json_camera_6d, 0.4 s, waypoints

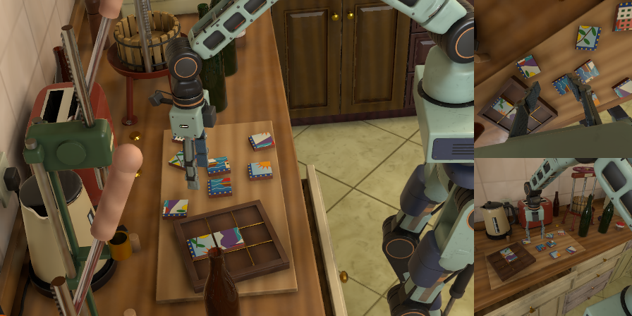R -86 26 1608, 7 78 62, 21 -62 76, 67. Base. Camera 1100, -7 -78 -62
{"arm": {"position": [-0.086, 0.026, 1.608], "rotation": [-0.974, -0.080, 0.211, 0.214, -0.617, 0.757], "gripper": 0.067}, "base": [0.000, 0.000, 0.000]}

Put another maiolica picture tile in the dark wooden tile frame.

{"arm": {"position": [-0.129, -0.034, 1.711], "rotation": [-0.848, -0.282, 0.449, 0.525, -0.561, 0.640], "gripper": 0.067}, "base": [0.000, 0.000, 0.000]}
